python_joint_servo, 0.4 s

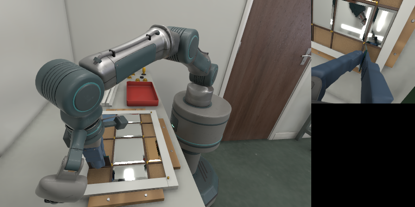R joints -48 58 43 -8 91 47, 518 490 54, -4 -25 -97, -3 97 -25, 3. Torso joints 44. Base. Camera 440 808 405, -17 -86 -48, -99 15 8
arm.servo_j([-0.837, 1.018, 0.747, -0.139, 1.593, 0.826])
arm.gripper.move(0.003)
torso.move(0.044)
base.move(0.000, 0.000, 0.000)

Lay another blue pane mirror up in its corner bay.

arm.servo_j([-0.827, 1.057, 0.695, -0.122, 1.625, 0.809])
arm.gripper.move(0.000)
